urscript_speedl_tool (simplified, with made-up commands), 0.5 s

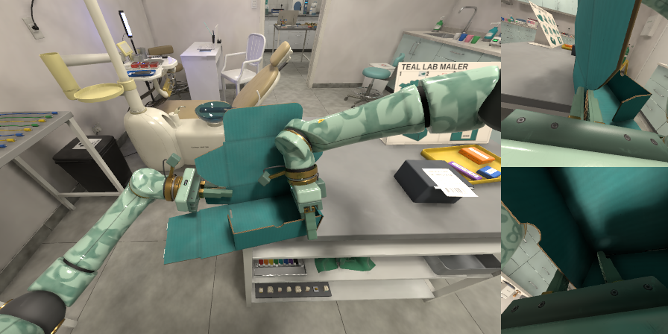R 139 406 227, 20 87 -44, 4 44 90, 48. L -60 382 316, 99 12 2, 2 2 -100, 5. Base. Head 0 43. Camera 1295, 0 68 73, 100 0 0

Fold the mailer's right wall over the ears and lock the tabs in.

right: speedl(in_tool([0.002, 0.008, 0.015, -0.01, 0.00, -0.01]), a=5)
right: rq_move(152)
left: speedl(in_tool([0.000, 0.000, 0.000, 0.00, 0.00, 0.00]), a=5)
left: rq_move(255)
set_base([0.000, 0.000, -0.002])
set_head([0.00, 0.00])
